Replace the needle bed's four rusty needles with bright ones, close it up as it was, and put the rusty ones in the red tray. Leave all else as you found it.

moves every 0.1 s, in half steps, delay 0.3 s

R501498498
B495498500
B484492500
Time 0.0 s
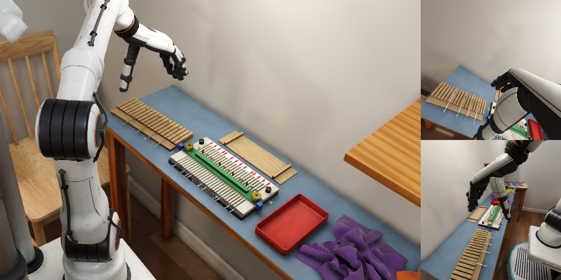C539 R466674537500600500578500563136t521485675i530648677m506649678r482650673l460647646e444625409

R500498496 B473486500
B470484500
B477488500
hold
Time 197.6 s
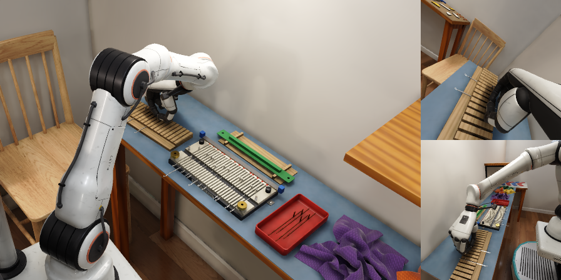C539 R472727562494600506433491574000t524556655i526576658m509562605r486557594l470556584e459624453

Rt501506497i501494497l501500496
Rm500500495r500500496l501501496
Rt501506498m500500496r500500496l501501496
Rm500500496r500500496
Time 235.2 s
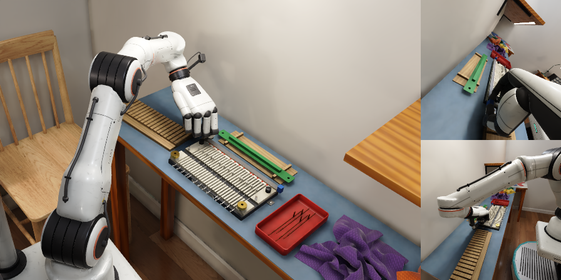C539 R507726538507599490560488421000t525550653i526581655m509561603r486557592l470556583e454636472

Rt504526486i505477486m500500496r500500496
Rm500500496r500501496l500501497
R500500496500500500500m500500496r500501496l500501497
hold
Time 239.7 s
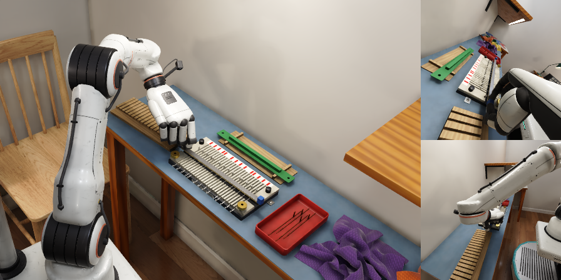C539 R491725521510599488559484421000t524552654i526582656m509564589r485560579l469560572e446625459

R504502502498502499500
R504502502
R501500498
hold
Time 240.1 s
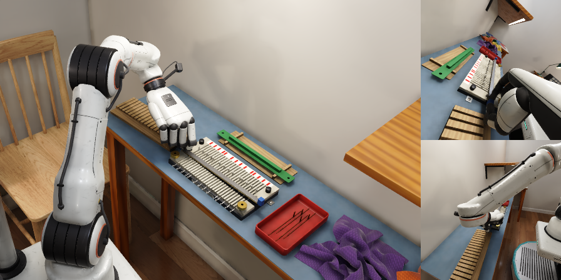C539 R491726522511599487559483421000t524552654i526582656m509564589r485560579l469560572e446626461

R499500497499500497500
hold
hold
hold
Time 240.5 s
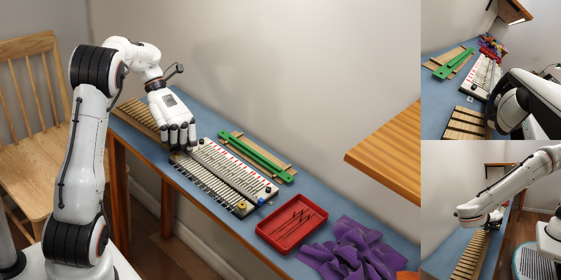C539 R492726522511598486559483421000t524552654i526582656m509564589r485560579l469560572e446626461

R499498497502500501500
R498498499503500503500
R501498498503500503500
R501498498503500503500
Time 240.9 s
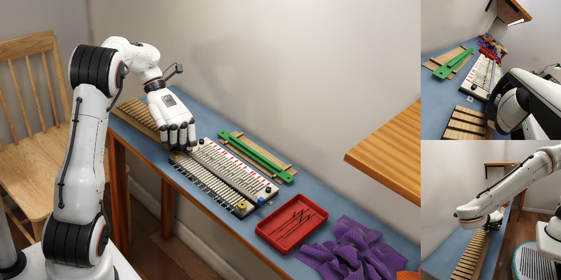C539 R492727522512598486559482421000t524552654i526582656m509564589r485560579l469560572e446626461

R501498498503500503500
R502498496504500502500
hold
hold
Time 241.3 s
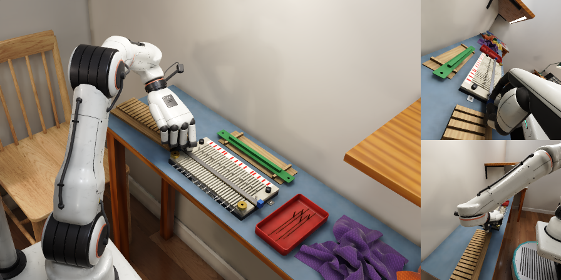C539 R491727522509599489559486421000t524552654i526582656m509564589r485560579l469560572e446625460

hold
R499498497500498500500t502513494i502487494
Rt500499500i500499500
R501498498500500500500i500501500
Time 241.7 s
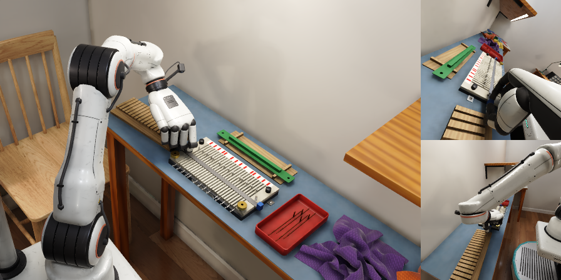C539 R492727522508599490559487421000t524552654i526582656m509564589r485560579l469560572e446625459

R500496500t500498500i500502500
R501486498t500498500i500502500
R499474497t500497500i500503500
R499464497t500496500i499505500m500499506r500500504l501497503
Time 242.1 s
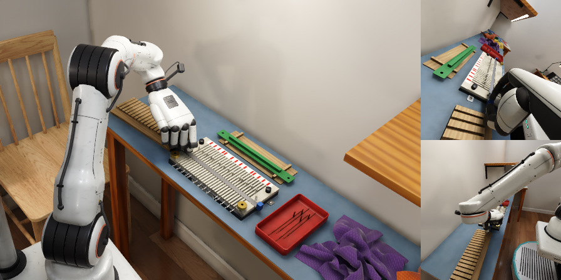C539 R492727522508599490560487421002t524550655i526583656m509564589r485560579l469560572e446625459

R501464498m500498510r500498505l500498504
R501466498m500498511r501496506l501497508
R501472498m500500508r500498507l501499505
R499484497m500500503r500500506
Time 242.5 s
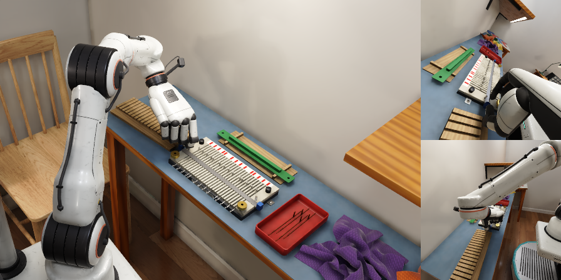C539 R491721522508599490560487421007t524546654i525587656m509563593r486560582l469558574e446624457

Rm500500503r500500506l501500502
Rm500500503r500500503l500500502
Rr500500503l500500502
R501498498i500500501l500500502
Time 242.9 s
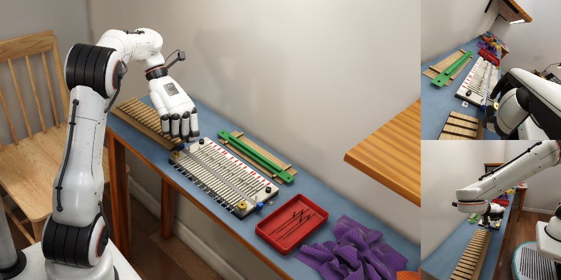C539 R491716522508599490560487421009t524545655i525589656m509561602r486557590l469556580e446623455

Rt501495506i500505507m499500507
Rt500480518i498523519m498507532r500500501l501499501
Rt500458522i501543521m497537561l501499501
Rt499452515i507550511m499571563l501499501
Rt499461503i508533501m500572539
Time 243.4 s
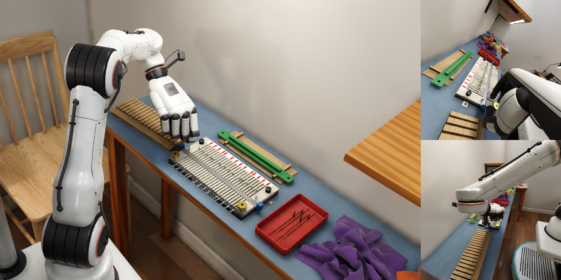C539 R492716522508599490560487421013t524542658i525593661m509561609r486557593l469556583e446623456

Rt498480498i508512499m503549512
Rt498491498i504504499m502525500
hold
hold
